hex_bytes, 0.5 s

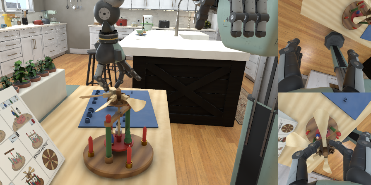R -84 234 716, 4 99 11, 78 -10 62, 22, tips 0 -21 144, 23 96 134, 0 19 146, -23 99 133. L 154 15 436, 0 100 0, -27 0 96, 126, tips 0 76 145, 23 -74 147, 0 -74 147, -23 -74 147. Base. Camera 493, 1 34 94, 100 -3 0

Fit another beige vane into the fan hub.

B61AE17EA82A82358CCE080080080080080080080080080080080E7F47FD8057FE800800800000800800800800800800800800800800800800800800800
